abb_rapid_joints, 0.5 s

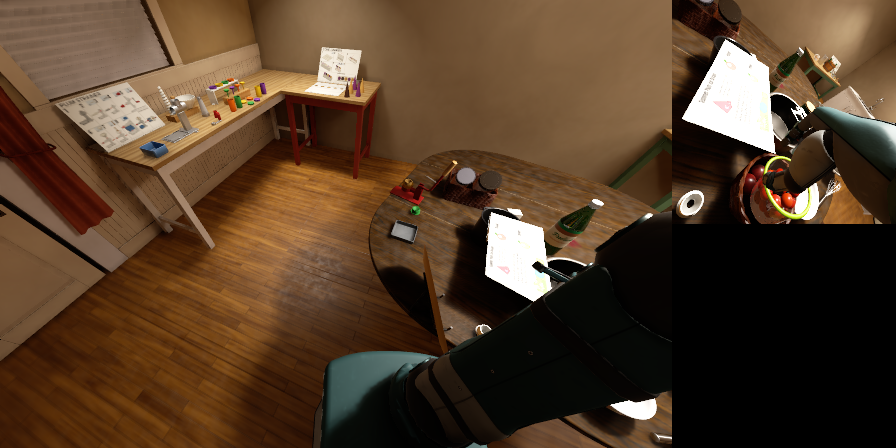R joints 62 8 129 5 -4, 289 -406 267, -3 -3 -100, 51 -86 1, 29, tips 15 16 124, 15 76 125, 6 43 74. Torso joints 630. Base. Camera 19 175 845, 68 1 -74, 2 -100 0
MoveAbsJ [62.2,7.7,129.4,5.4,-3.6], vmax, fine, tool0;
g_MoveTo 29.0;
Set_thumb [15.0,15.9,124.1];
Set_index [15.2,76.4,125.1];
Set_middle [6.1,43.4,74.4];
Set_torso [629.6];
Set_base [0.0,0.0,0.0];

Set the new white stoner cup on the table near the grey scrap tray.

MoveAbsJ [57.9,11.4,144.6,-13.1,-6.4], vmax, fine, tool0;
g_MoveTo 34.9;
Set_thumb [15.3,12.3,124.4];
Set_index [15.2,81.6,125.4];
Set_middle [6.1,43.6,74.9];
